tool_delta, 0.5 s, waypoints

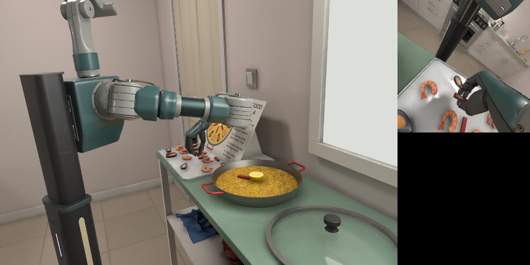R -38 415 1157, -1 100 0, -95 0 -32, 8, tips 15 35 124, 23 58 125, 6 58 125, -9 40 58, -21 40 53. Base. Camera 475, -2 27 96, 100 7 0

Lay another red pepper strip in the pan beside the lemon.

R596447478499500521492t501510497i499495498m499495498r499501499l500501499 B500500500
